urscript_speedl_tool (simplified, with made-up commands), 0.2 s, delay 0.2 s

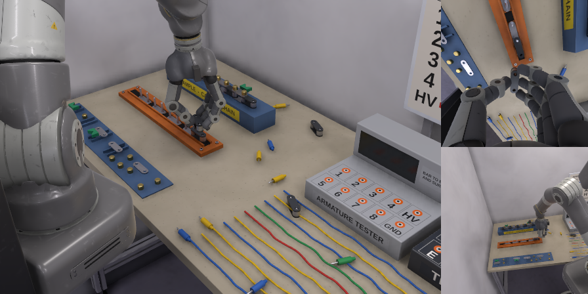R -71 642 1107, 6 100 0, 96 -6 27, 12, tips 0 -18 175, 30 14 177, 0 17 179, -30 14 177. Camera 1557, -1 55 84, 100 3 0

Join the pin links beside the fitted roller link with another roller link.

speedl(in_tool([0.234, 0.012, 0.064, -0.01, 0.03, -0.68]), a=5)
rq_move(255)
set_thumb([0.000, 0.000, 0.000])
set_index([0.000, 0.000, 0.000])
set_middle([0.000, 0.000, 0.000])
set_ring([0.000, 0.000, 0.000])
